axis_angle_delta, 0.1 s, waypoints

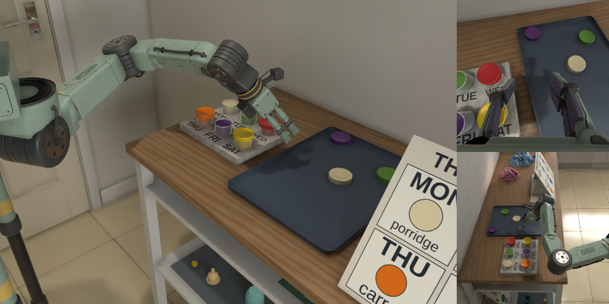R 784 -44 105, 60 5 -79, 9 -100 0, 65. Base. Camera 293 -852 629, 33 77 -54, 92 -40 0

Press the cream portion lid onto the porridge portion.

position: 4.8 -6.4 0.0; rotation: -0.02 -0.09 -1.00 5.5; gripper: 6.8
base: 0.1 0.0 0.0
